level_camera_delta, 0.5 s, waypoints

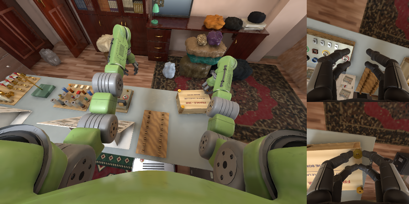R 419 636 488, 0 100 0, 100 0 0, 18, tips 19 -17 146, 18 17 147, -18 8 143, -18 -5 143. L -165 525 581, 0 100 0, 99 0 11, 38, tips 19 27 147, 18 -27 147, -18 -27 146, -18 27 146. Base. Camera 748, 0 85 52, 100 0 0

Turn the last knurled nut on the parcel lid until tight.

R487500505500590500485t500508497i500488496m500498499r500502499 L500500500500500500501t500500500i500499500m500500500r500499500 B500500500
